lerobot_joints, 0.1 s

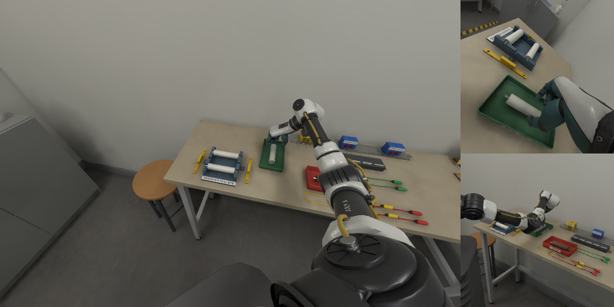R joints 35 52 67 77 -89 -60, 486 -532 908, 0 0 -100, 71 71 0, 25, tips 15 19 124, 15 74 125, 7 44 74, -10 40 66, -21 39 60. Torso joints 335. Base. Head -30 42. Camera 85 -48 1440, 61 -37 -70, -50 -87 2
{"j1.pos": 34.9, "j2.pos": 52.3, "j3.pos": 66.9, "j4.pos": 76.8, "j5.pos": -88.7, "j6.pos": -59.5, "grip.pos": 26, "thumb_x.pos": 15.2, "thumb_y.pos": 19.3, "thumb_z.pos": 124.3, "index_x.pos": 14.9, "index_y.pos": 73.9, "index_z.pos": 125.2, "middle_x.pos": 6.6, "middle_y.pos": 43.8, "middle_z.pos": 73.7, "ring_x.pos": -9.7, "ring_y.pos": 40.2, "ring_z.pos": 65.6, "little_x.pos": -21.4, "little_y.pos": 38.9, "little_z.pos": 59.5, "t1.pos": 335.5, "forward.pos": 0.0, "left.pos": 0.0, "turn_left.pos": 0.0, "pan.pos": -29.9, "tilt.pos": 42.0}

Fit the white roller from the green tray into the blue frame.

{"j1.pos": 35.1, "j2.pos": 52.2, "j3.pos": 66.5, "j4.pos": 76.6, "j5.pos": -88.6, "j6.pos": -59.6, "grip.pos": 26, "thumb_x.pos": 14.5, "thumb_y.pos": 19.2, "thumb_z.pos": 124.3, "index_x.pos": 14.8, "index_y.pos": 74.5, "index_z.pos": 125.3, "middle_x.pos": 6.6, "middle_y.pos": 43.6, "middle_z.pos": 73.1, "ring_x.pos": -9.7, "ring_y.pos": 40.1, "ring_z.pos": 65.5, "little_x.pos": -21.2, "little_y.pos": 38.9, "little_z.pos": 59.6, "t1.pos": 335.5, "forward.pos": 0.0, "left.pos": 0.0, "turn_left.pos": 0.0, "pan.pos": -29.9, "tilt.pos": 42.0}
